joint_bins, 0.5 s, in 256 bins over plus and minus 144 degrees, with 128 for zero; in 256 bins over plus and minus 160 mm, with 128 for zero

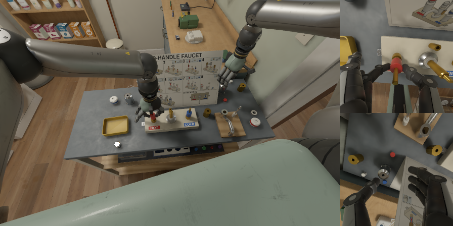R joints 115 57 -130 85 -73 15 6, 543 -465 160, -1 0 -100, -34 94 0, 64, tips 0 -47 145, 23 35 146, 0 35 147, -23 35 147. L joints 99 2 -114 93 -68 6 -99, 478 -32 92, 2 3 -100, -17 -98 -3, 22, tips 0 21 145, 23 -82 144, 0 -19 146, -23 -82 144. Torso joints 758. Base. Head -16 58. Camera 122 -22 670, 51 -14 -85, -27 -96 0

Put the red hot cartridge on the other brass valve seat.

128 128 128 128 128 128 128 104 128 131 128 128 126 128 128 125 128 128 125 128 127 128 127 127 129 127 128 14 128 128 128 128 128 128 128 128 128 128 128 128 128 128 128 128 128 128
